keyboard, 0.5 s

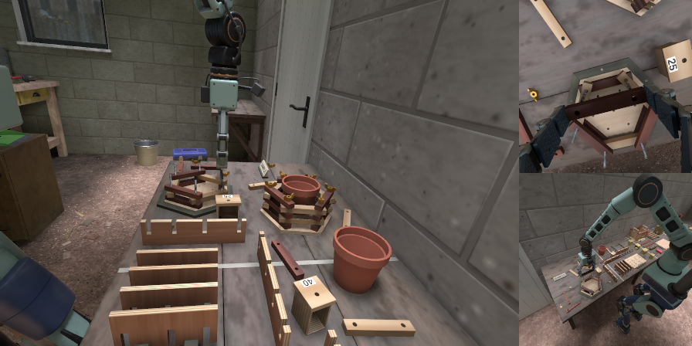R -79 213 621, 0 100 0, 14 0 -99, 99. Base. Camera 334, 3 38 92, 100 -8 0

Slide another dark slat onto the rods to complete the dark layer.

> d1 f19 s1 x9
